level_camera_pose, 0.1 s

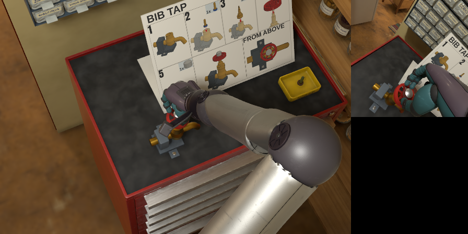R 44 1147 555, 1 100 -1, -53 1 85, 27, tips 15 26 124, 23 68 125, 7 68 125, -10 40 66, -21 39 60. Base. Camera 1300, 3 90 43, 100 -4 0
R511787389501600499447501585027t500500500i500500500m500500500r500500500l500500500 B500500500

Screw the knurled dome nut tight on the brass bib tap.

R512787389500600500409500542027i500501499m500501500
